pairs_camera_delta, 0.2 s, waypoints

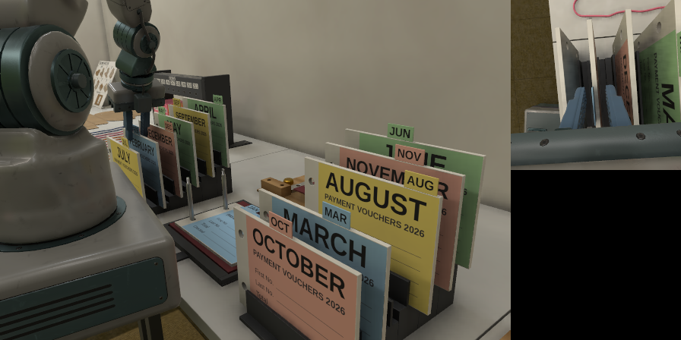R -272 -85 924, -17 79 58, 81 -22 54, 24. Base. Camera 364, -5 -95 -31

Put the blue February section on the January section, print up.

position x=+2 y=+14 z=+4 rotation rx=+0.0 ry=-0.2 rz=+0.4 | base forward=+0 left=+0 turn_left=+0.0
